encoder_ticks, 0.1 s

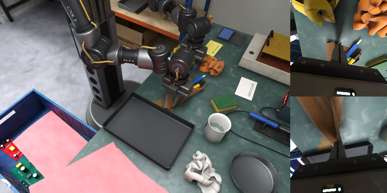R joints 9 -1 -22 93 13 -101 -81, 452 -147 66, 0 0 -100, 100 0 0, 2. L joints 6 -3 -28 94 -2 -101 -60, 409 75 60, 0 0 -100, 100 -1 0, 2. Torso joints 865. Base. Camera 637 -634 741, -35 51 -79, 83 56 0
2153,2041,1802,3101,2194,893,1128,2,2117,2009,1729,3117,2026,900,1362,2,865,0,0,2048

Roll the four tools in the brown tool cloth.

2128,2059,1786,3171,2196,867,1143,3,2109,2027,1694,3167,2079,878,1344,3,865,0,0,2048
